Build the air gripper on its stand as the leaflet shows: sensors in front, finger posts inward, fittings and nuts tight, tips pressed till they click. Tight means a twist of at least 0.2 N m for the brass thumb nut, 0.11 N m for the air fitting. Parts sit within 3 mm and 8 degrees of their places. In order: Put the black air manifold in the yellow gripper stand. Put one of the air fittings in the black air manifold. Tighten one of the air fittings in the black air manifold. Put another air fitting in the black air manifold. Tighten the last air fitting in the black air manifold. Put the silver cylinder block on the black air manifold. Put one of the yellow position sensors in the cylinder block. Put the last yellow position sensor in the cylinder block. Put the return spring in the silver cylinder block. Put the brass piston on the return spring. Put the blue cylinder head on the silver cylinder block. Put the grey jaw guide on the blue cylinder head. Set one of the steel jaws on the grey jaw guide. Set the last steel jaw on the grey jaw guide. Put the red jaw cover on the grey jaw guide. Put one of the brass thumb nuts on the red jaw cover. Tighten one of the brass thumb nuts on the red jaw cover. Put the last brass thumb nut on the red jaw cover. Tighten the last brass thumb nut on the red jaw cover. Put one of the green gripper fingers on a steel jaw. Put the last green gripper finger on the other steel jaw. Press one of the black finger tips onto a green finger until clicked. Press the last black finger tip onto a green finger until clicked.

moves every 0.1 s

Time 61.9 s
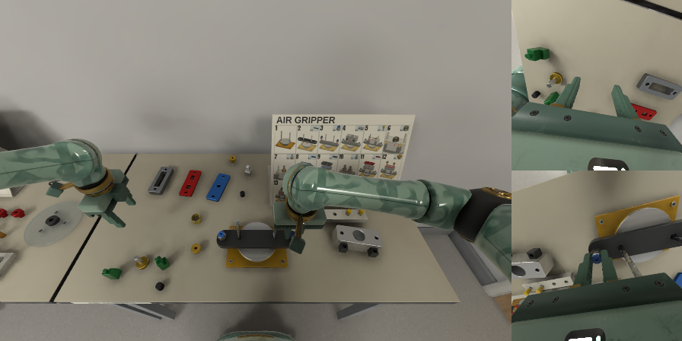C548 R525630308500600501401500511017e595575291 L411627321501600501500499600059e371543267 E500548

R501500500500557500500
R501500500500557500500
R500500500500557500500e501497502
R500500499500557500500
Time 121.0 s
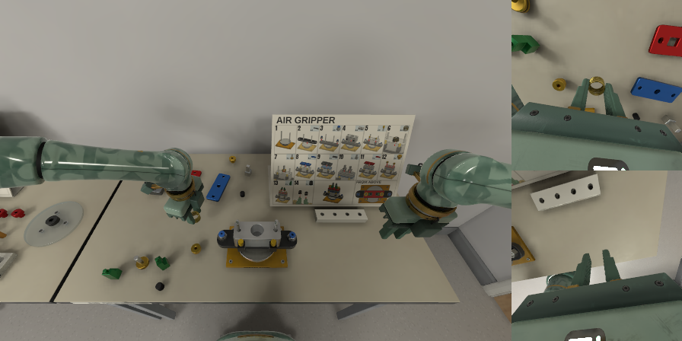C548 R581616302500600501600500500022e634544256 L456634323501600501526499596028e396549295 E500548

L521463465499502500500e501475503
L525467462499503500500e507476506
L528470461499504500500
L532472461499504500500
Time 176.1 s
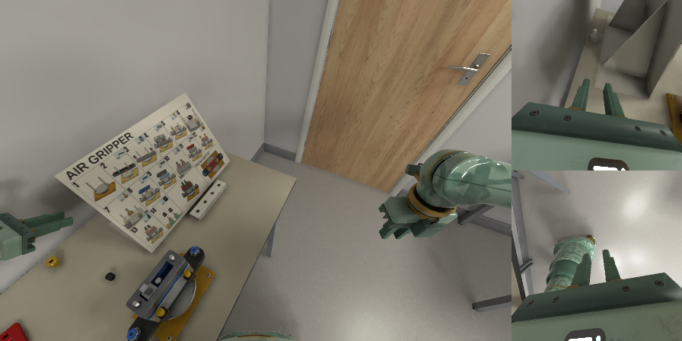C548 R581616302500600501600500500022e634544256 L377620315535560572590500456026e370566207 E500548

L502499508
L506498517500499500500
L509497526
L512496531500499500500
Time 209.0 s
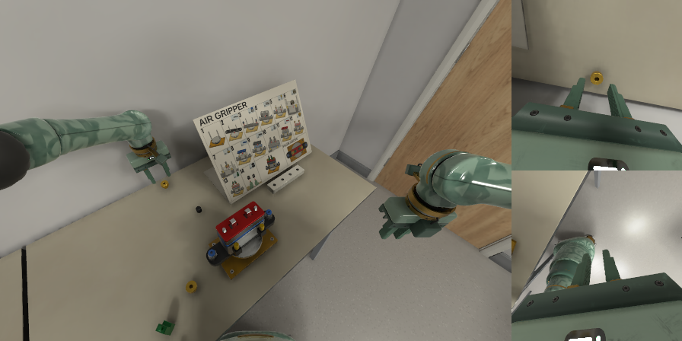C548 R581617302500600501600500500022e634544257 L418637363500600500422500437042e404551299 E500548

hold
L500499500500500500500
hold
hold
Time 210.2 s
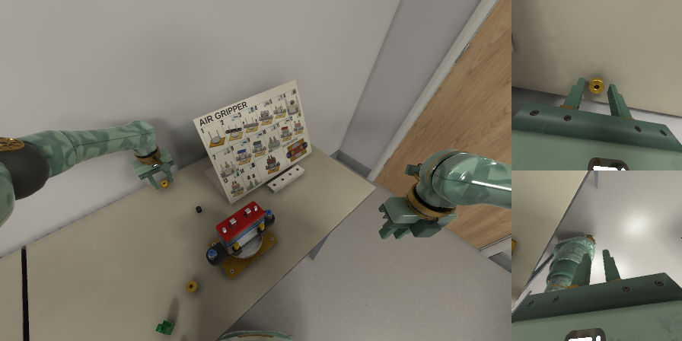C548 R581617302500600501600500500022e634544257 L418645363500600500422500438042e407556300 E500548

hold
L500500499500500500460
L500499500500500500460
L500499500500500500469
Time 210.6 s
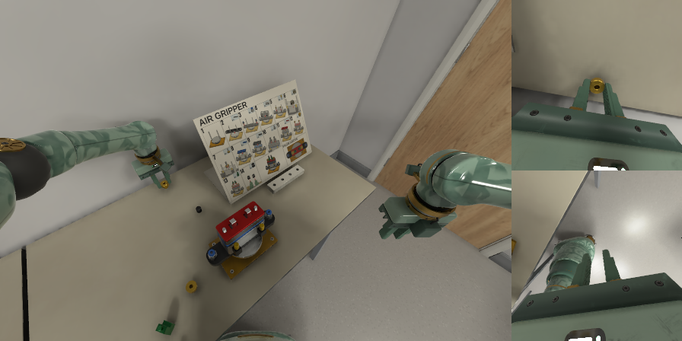C548 R581617302500600501600500500022e634544257 L418645363500600500422500438025e408557300 E500548

hold
hold
hold
L500493499
L501486498
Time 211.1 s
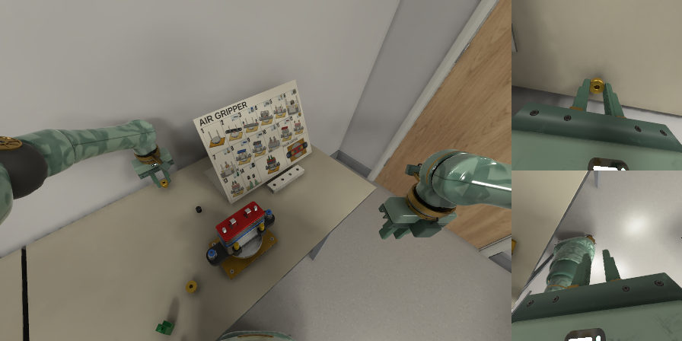C548 R581617302500600501600500500022e634544256 L418643363500600500422500438025e407556299 E500548

L509479492500503500500
L519476485500506500500
L532479477499510500500e488474497
L541484471499514500500e493476498
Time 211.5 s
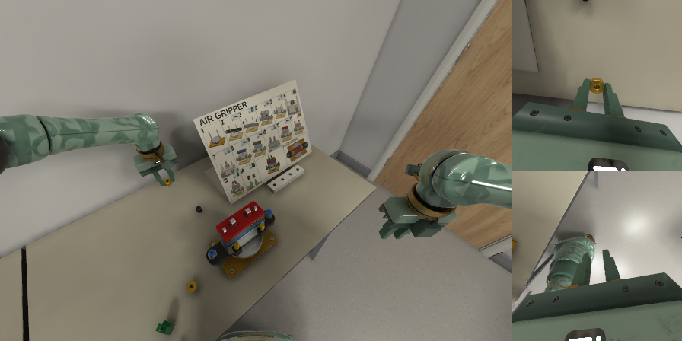C548 R581617302500600501600500500022e634544257 L426635357500600500417500444025e401546298 E500548

L545487469499518500500e498481500
L547485470499519499500
L547484471499519499500
L546481472500519499500
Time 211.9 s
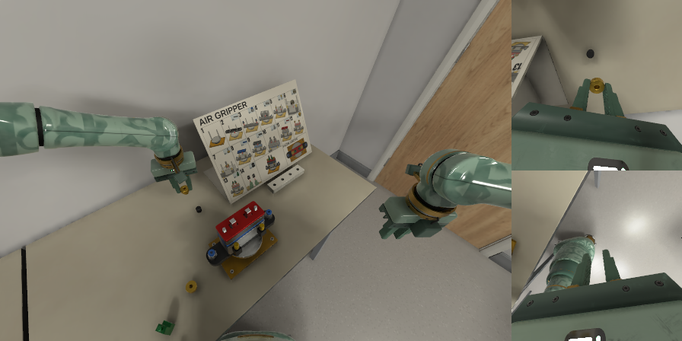C548 R581616302500600501600500500022e634544256 L447628343500600500404500471025e401539298 E500548

L546478473500518500500
L545477475499517500500
L542478478499515500500
L535480483499513500500
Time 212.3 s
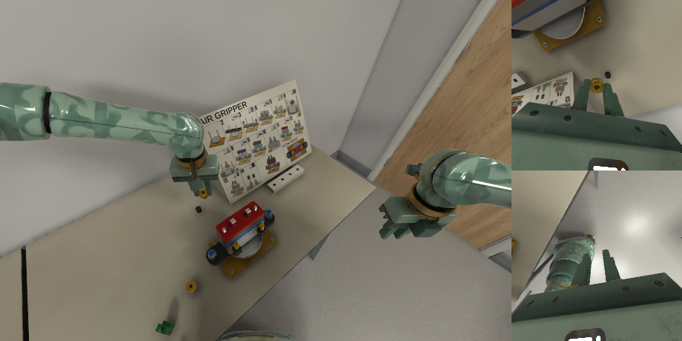C548 R581616302500600501600500500022e634544257 L463620334500600500400500492025e407533301 E500548

L524487488500508500500
L515495492500504499500
L507499496
hold
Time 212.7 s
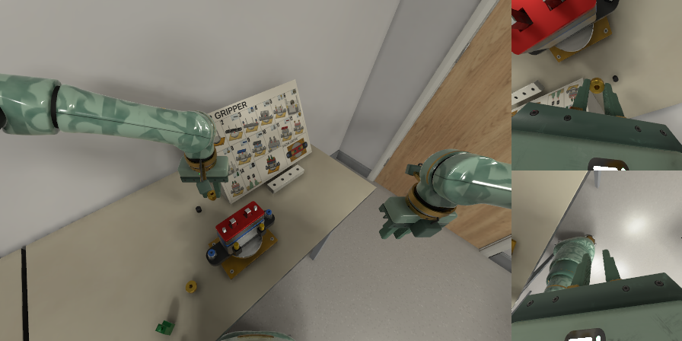C548 R581616302500600501600500500022e634544256 L470617331501600500400501500025e411531302 E500548

L500499500
hold
B500500501
B500495507
B501487517
B502479530
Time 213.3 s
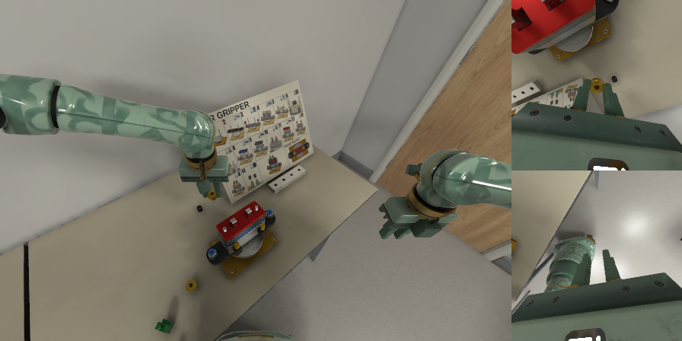C548 R581616302500600501600500500022e635544257 L471617331501600500400501500025e412531302 E500548

B503471541
B504462552
B505456561
B506451568
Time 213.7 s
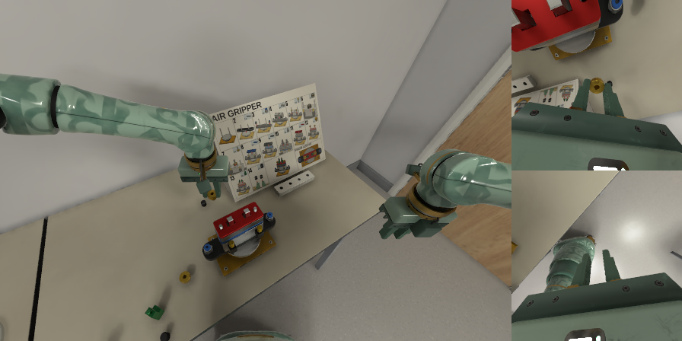C548 R581616302500600501600500500022e634544257 L470617331501600500400501500025e411531302 E500548

B507448573
B507445577
B507445577
B507445575
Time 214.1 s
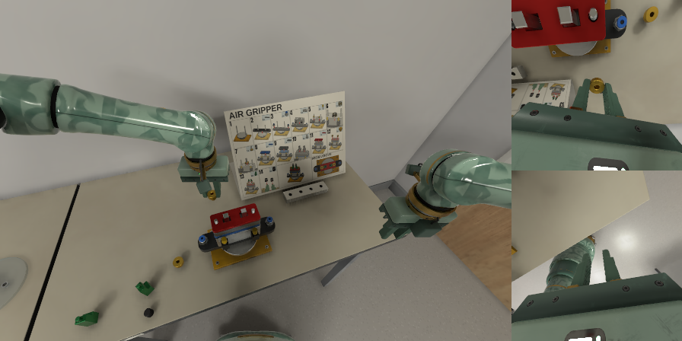C548 R581616302500600501600500500022e634544257 L470617331501600500400501500025e411531302 E500548

B507448572
B506452567
B505457559
B504463550
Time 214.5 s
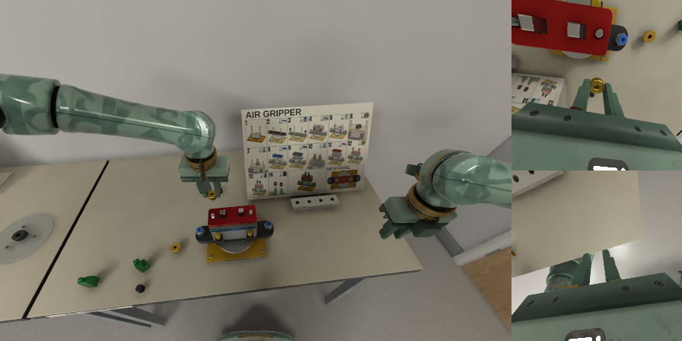C548 R580617302500600501600500500022e634544256 L470617331501600500400501500025e411531302 E500548

B503472539
B502481527
B501490514
hold
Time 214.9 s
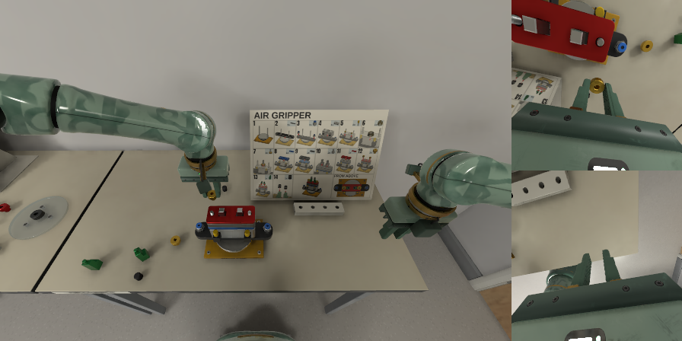C548 R580617302500600501600500500022e634544256 L470617331501600500400501500025e410531302 E500548

hold
hold
hold
L505493501
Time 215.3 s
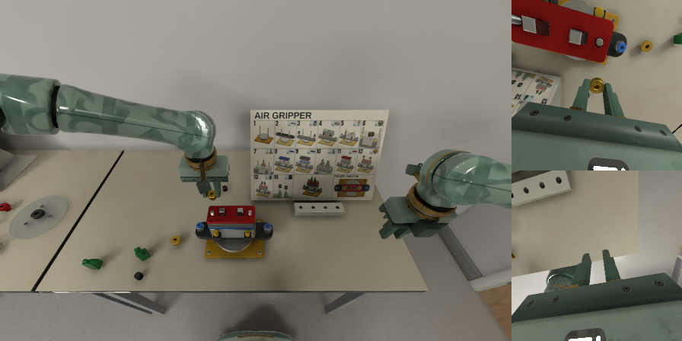C548 R581616302500600501600500500022e634544256 L470617331501600500400501500025e411531302 E500548

L511485502
L523476500
L533469496
L539467488
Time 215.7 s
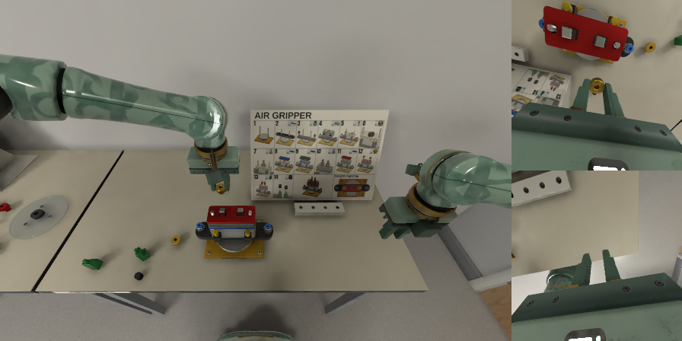C548 R581616302500600501600500500022e634544256 L477610331501600500400501500025e417525304 E500548

L539469478
L535477468
L530486463
L520501469
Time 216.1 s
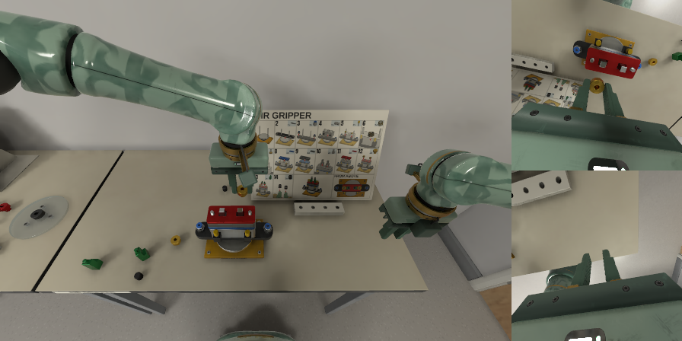C548 R581616302500600501600500500022e634544257 L494598319500600500400500500025e428516304 E500548

L511513480
L504516490
L501512497500500500500
L500506499
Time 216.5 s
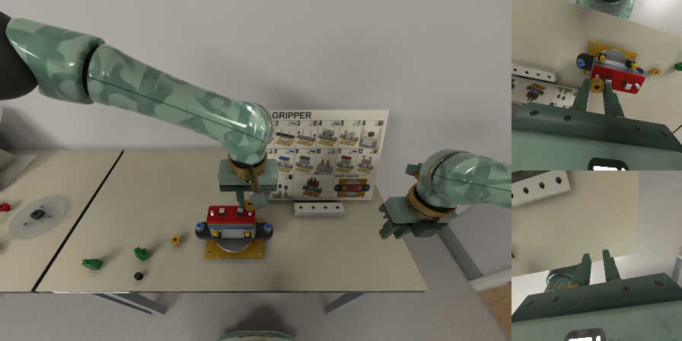C548 R581616302500600501600500500022e634544256 L497603313500600500400500500025e431518305 E500548

hold
hold
hold
L499501500
L499503500
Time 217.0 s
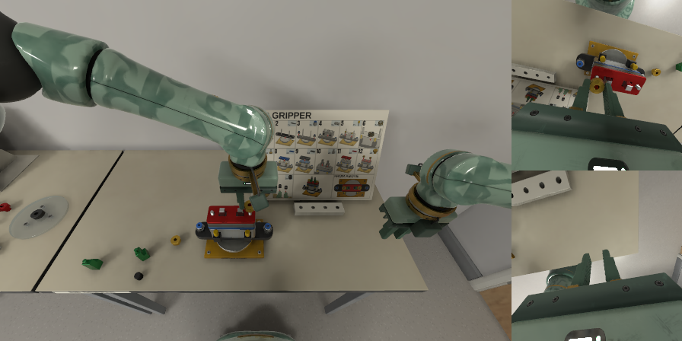C548 R581616302500600501600500500022e634544256 L497604313500600500400500500025e431519305 E500548

L499504499
L500504499
L500505499
L500505500
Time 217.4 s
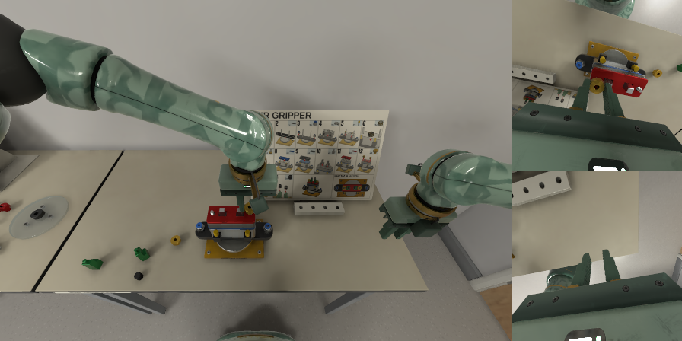C548 R581616302500600501600500500022e634544256 L497607313500600500400500500025e432520305 E500548

L500504500
hold
L500501500
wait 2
L500501499500514500500
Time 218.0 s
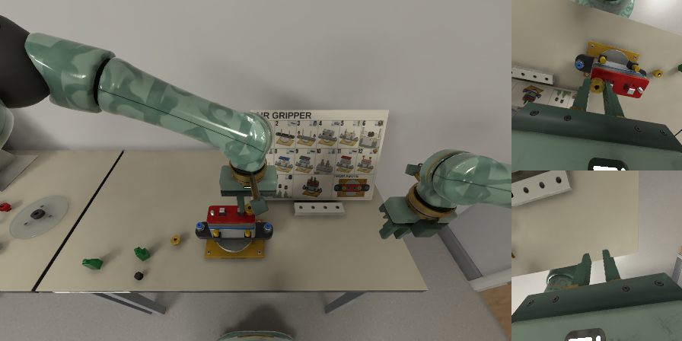C548 R581616302500600501600500500022e634544257 L497607313500600500400500500025e432521306 E500548

L500501499500529500500
L500501499500542500500
L500501499500551500500
L500501499500556500500
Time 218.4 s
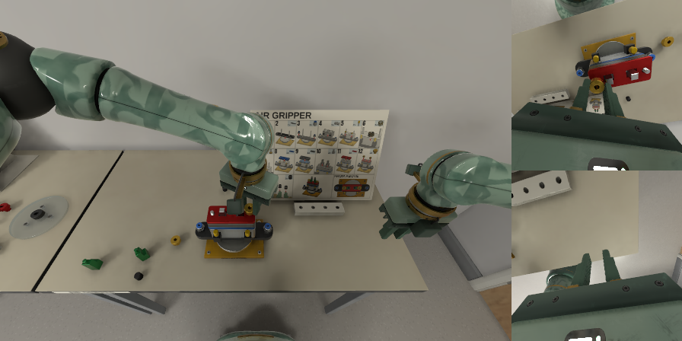C548 R581616302500600501600500500022e634544256 L497607313500600500410500544025e429526306 E500548

L500501499500557500500
L499501500500557500500
L499501500500558500500
L499501500500558501500
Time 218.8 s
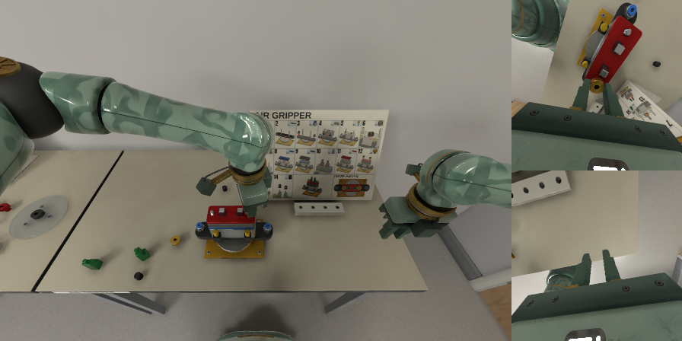C548 R581616302500600501600500500022e634544257 L497607313501600500483500598025e426534307 E500548

L499500500500557500500
L499500500500557500500
L499500500500557500500
L499500500500556500500
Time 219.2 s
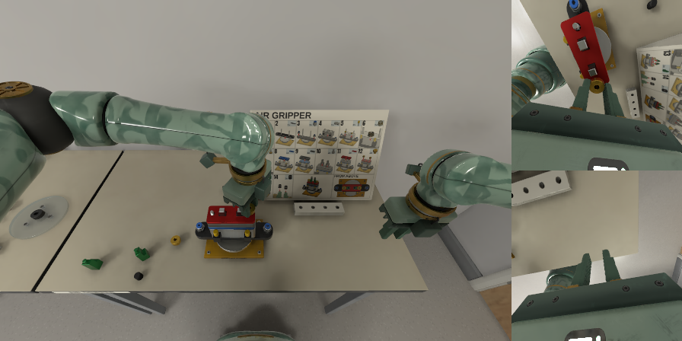C548 R581616302500600501600500500022e634544256 L497607313501600499561500579025e425541307 E500548

L499500500501557500500
L500500500501557500500
L500500500500557500500e499520498
L500499500500557500500
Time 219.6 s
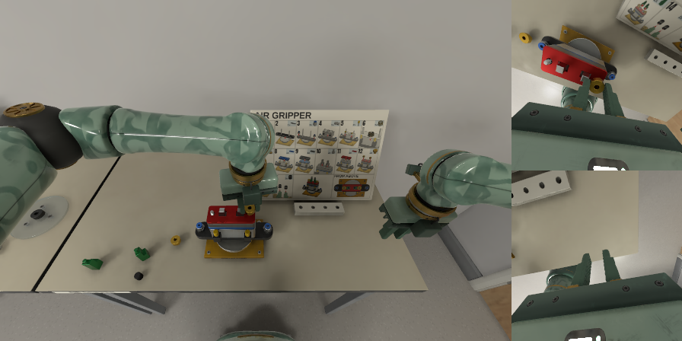C548 R581616302500600501600500500022e634544256 L497607313500600499600500508025e425548306 E500548

L500499500500556500500
L500499500500557500500
L500499500500556500500
L500498500500556500500
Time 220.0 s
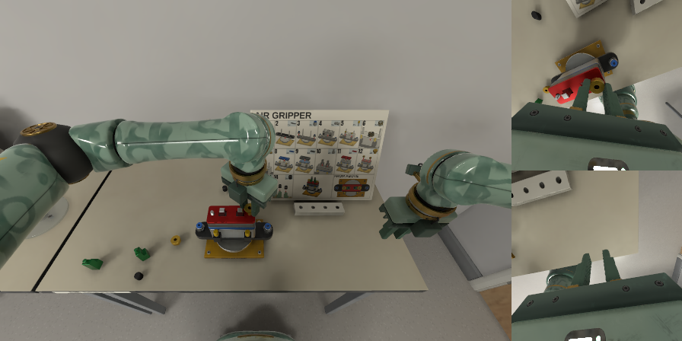C548 R581616302500600501600500500022e634544256 L497607313500600499573500432025e425555305 E500548

L500498500500555500500e501518496
L500498500500547499500
L500498499500536499500
L500498499500520500500
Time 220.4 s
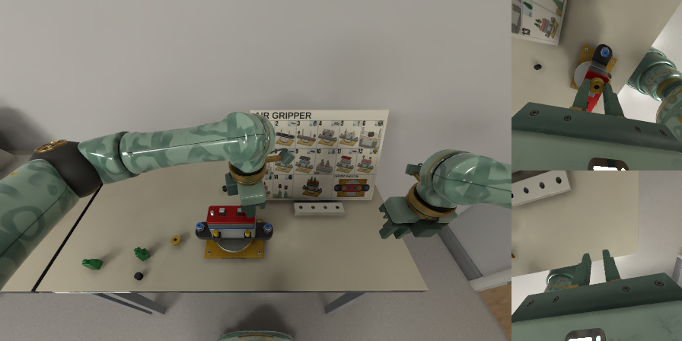C548 R581616302500600501600500500022e634544256 L497607313500600500513500401025e425562304 E500548

L500498499500508500500
hold
hold
L500498499500499500515
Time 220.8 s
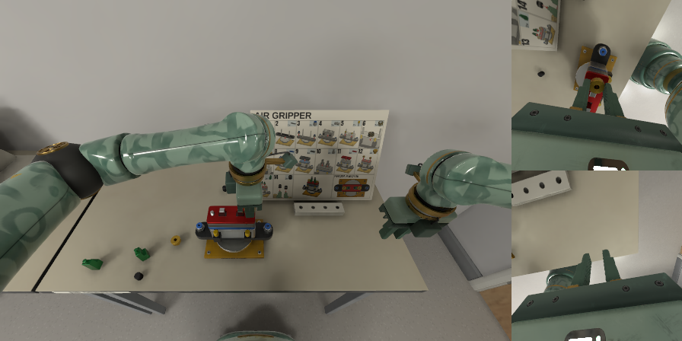C548 R581617302500600501600500500022e634544256 L497607313500600500506500400025e425562304 E500548

L500498499500499500510
L500499499500500500500
L500500500
hold
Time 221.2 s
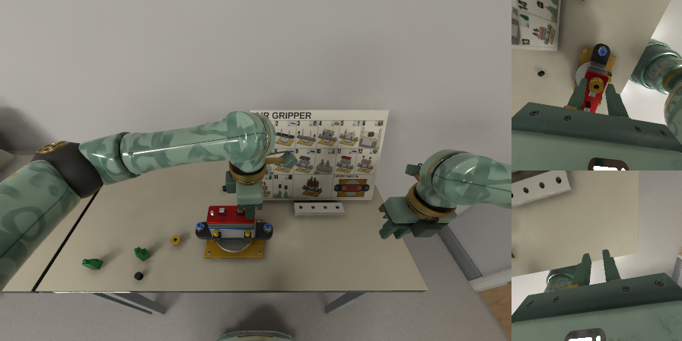C548 R581617302500600501600500500022e634544257 L497607313500600500507500400035e425562304 E500548

hold
L499501499
L499501499500494500500
L499501499500484500500
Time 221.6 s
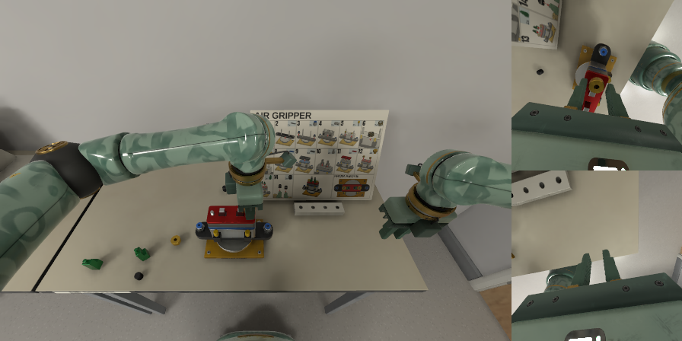C548 R581617302500600501600500500022e634544257 L497607313500600500510500400035e425562304 E500548

L500500500500467500500
L500499500500453500500
L500499500500445500500
L500499499500444500500e498486503
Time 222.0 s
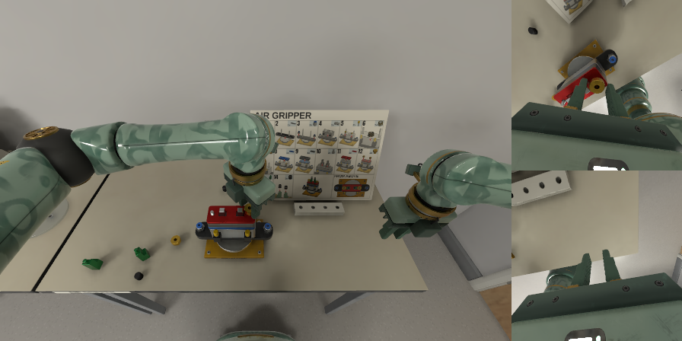C548 R581617302500600501600500500022e634544257 L497607313500600499566499425035e425556305 E500548

L500499500500444500500
L500499500500444500500
L500500500500443500500
L500500499500443500500
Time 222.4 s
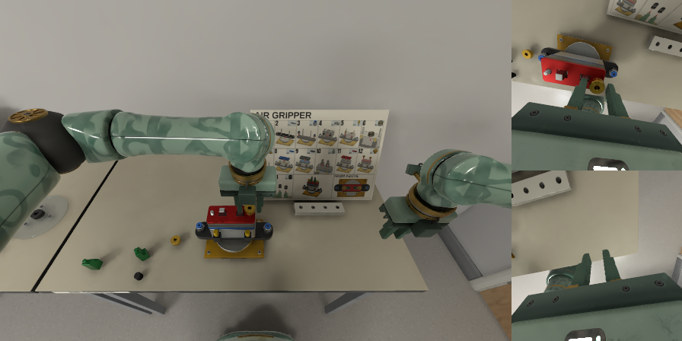C548 R581616302500600501600500500022e634544256 L497607313500600499600500508035e424549306 E500548

L500499499500444500500
L500499500500444500500
L500499500500444500500
L500499500500443500500
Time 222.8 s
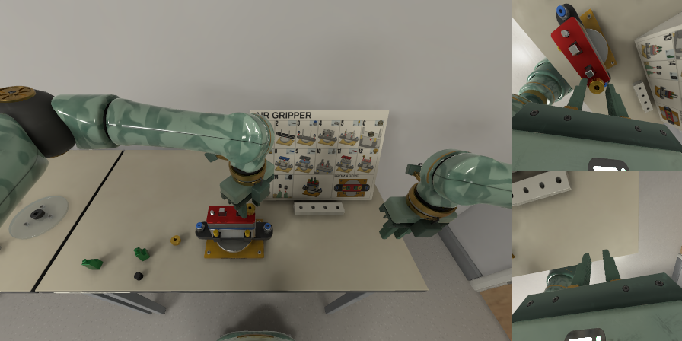C548 R581616302500600501600500500022e634544256 L497607313500600499569500572035e425541307 E500548

L499499499500444500500e502486500
L499500499500444500500
L500500499500444500500
L500500500500444500500
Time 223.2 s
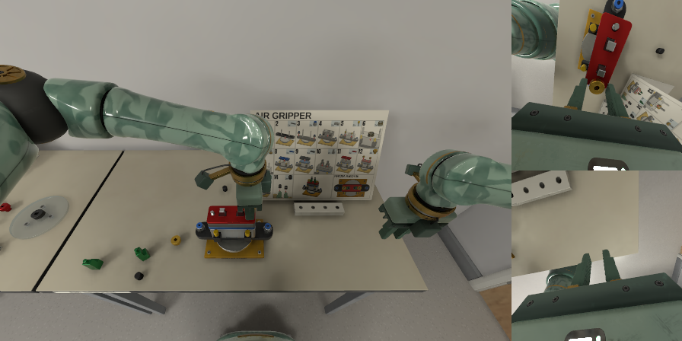C548 R581617302500600501600500500022e634544257 L497608313500600500493500600035e427535307 E500548

L500499500500444500500
L500499500500444500500
L500499500500443500500
L500499499500446500500
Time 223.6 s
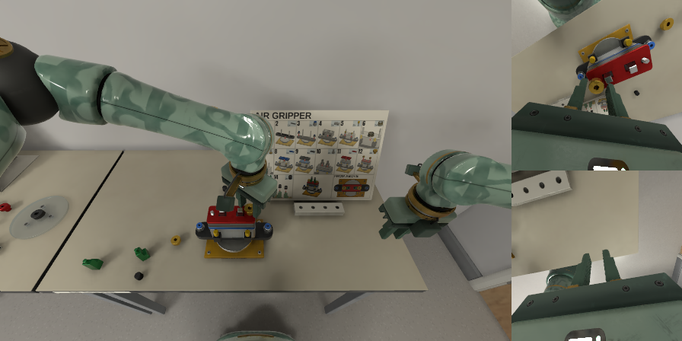C548 R581617302500600501600500500022e634544257 L497608313500600500422500562035e429527307 E500548

L500499499500460500500
L499499500500476500500
L499500500500489499500
hold
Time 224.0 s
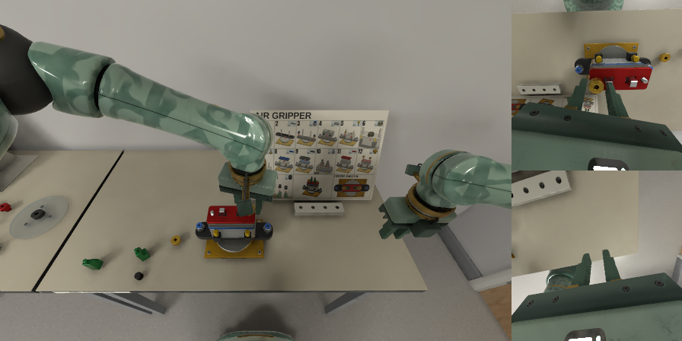C548 R581617302500600501600500500022e634544257 L497608313500600500403500525035e430523306 E500548

L500500499500500500500
hold
L500499500500500500465
hold
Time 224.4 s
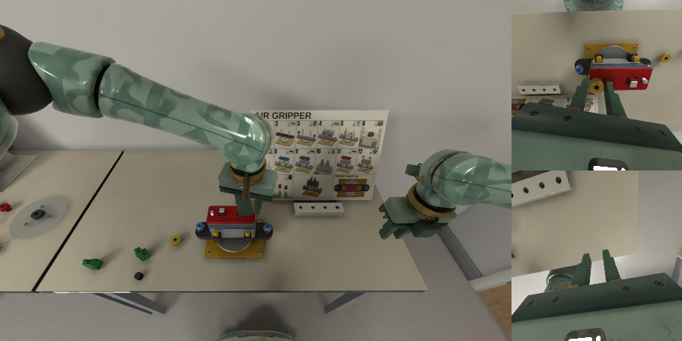C548 R581617302500600501600500500022e634544257 L497608313500600499403501525025e430523306 E500548

hold
hold
L499500500500504500500
L499500500500511500500
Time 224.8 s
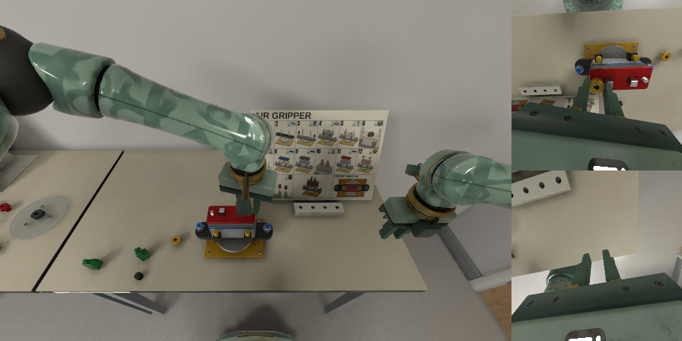C548 R581617302500600501600500500022e634544257 L497608313500600499404501529025e430524306 E500548

L499500500500524500500
L499500500500541500500
L499500500500552500500
L499500500500556500500
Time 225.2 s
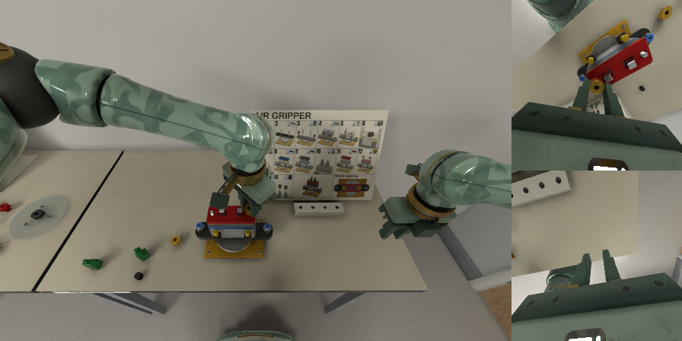C548 R580617302500600501600500500022e634544257 L497608313500600499438501579025e428529307 E500548

L499500500500556500500
L499500500501557500500
L499500500500557500500
L499500499500556500500
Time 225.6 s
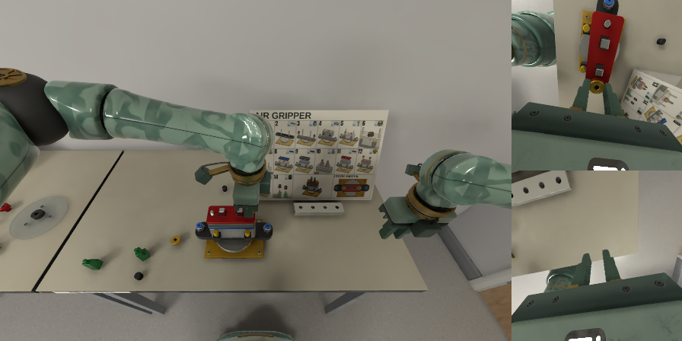C548 R581617302500600501600500500022e634544257 L497608313500600499517501599025e426536307 E500548

L499500499500556500500
L499500499500557500500
L499500499500557500500e497520499
L499500499500556500500
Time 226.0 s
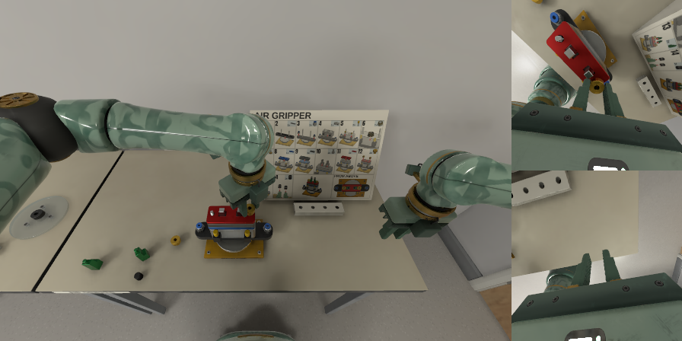C548 R580617302500600501600500500022e634544256 L497608313500600499578500562025e425543307 E500548

L499500499500556500500
L499500499500556500500
L499500499500556500500
L499500499500557500500
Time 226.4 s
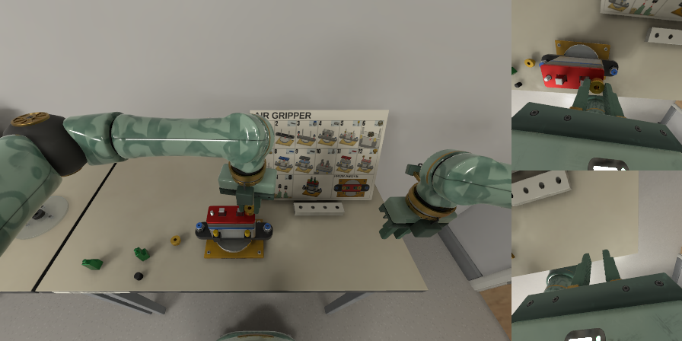C548 R580617302500600501600500500022e634544256 L497608313500600499597499475025e424550306 E500548

L499500499500557500500
L499500499500557500500e501520497
L499500499500557500500
L499499499500557500500
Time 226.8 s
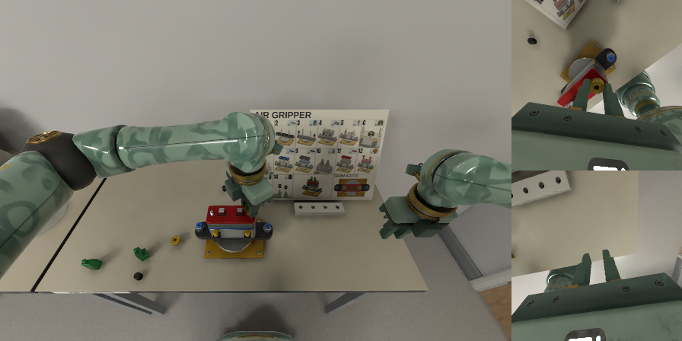C548 R580616302500600501600500500022e634544256 L497607313500600499555499417025e424557305 E500548

L499499499500548500500
L499499499500532500500
L499499499500517500500
L499499499500507500500
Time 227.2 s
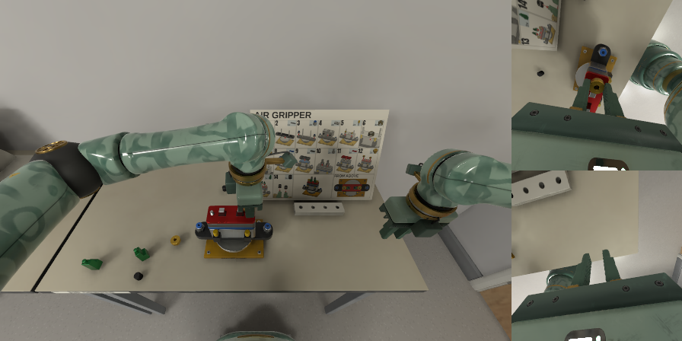C548 R580616302500600501600500500022e634544256 L497607313500600500506500400025e425561304 E500548

hold
hold
L499499499500500500515
L499499499500500500510
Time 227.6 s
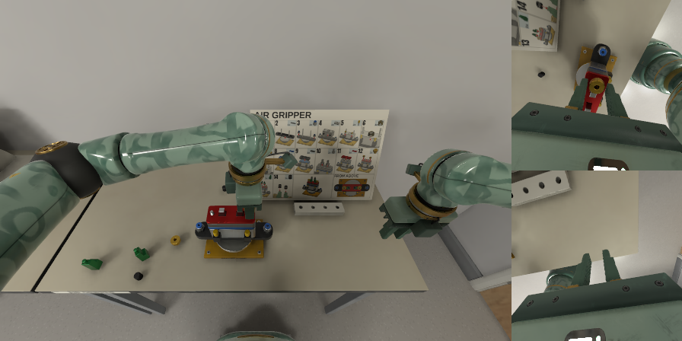C548 R580616302500600501600500500022e634544256 L497607313500600500506500400033e425562304 E500548

hold
L500500499
L501500499500498500500
L500500499500493500500
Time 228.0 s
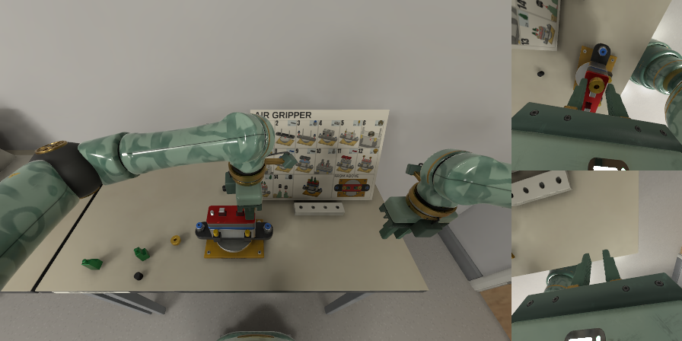C548 R581616302500600501600500500022e634544256 L497607313500600500508500400035e425561304 E500548

L500499499500484500500
L500499500500468500500
L500499500500453500500e499488502
L500500500500445500500
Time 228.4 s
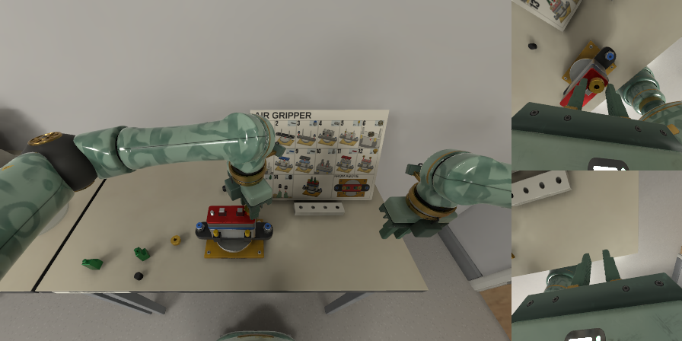C548 R581617302500600501600500500022e634545256 L497608313500600500557499418035e425558305 E500548

L500500500500444500500
L500500499500444500500
L500499499500444500500
L500499500500443500500
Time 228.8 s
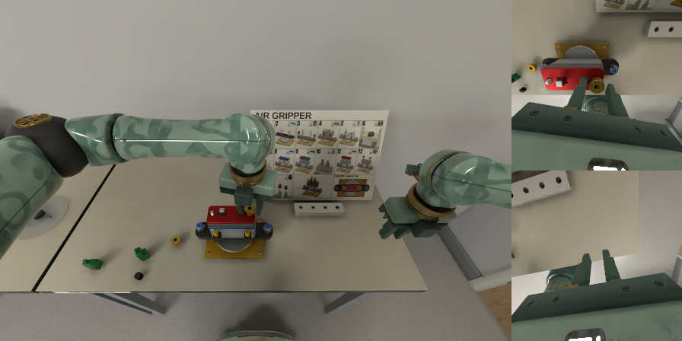C548 R581617302500600501600500500022e634544257 L497608313500600499599500487035e424551306 E500548

L500499500500444500500
L500499500500444500500
L500500499500444500500e500487501
L499500500500444500500
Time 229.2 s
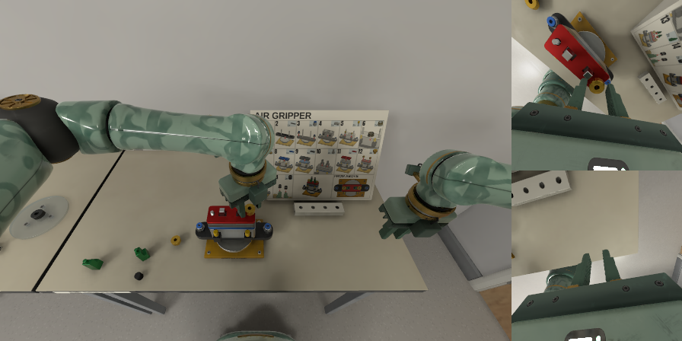C548 R581617302500600501600500500022e634544257 L497608313500600500583500556035e425544307 E500548

L499499500500444500500
L500499500500444500500
L500499499500444500500
L500499499500443500500
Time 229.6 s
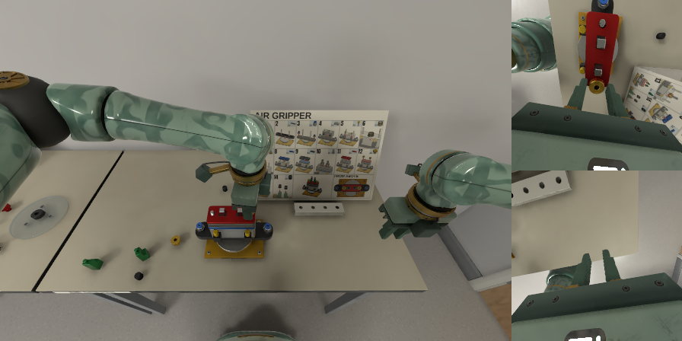C548 R581617302500600501600500500022e634544257 L497608313500600500504500600035e426537307 E500548

L500499499500444500500
L500500499500444500500
L500500500500444500500
L499499500500444500500
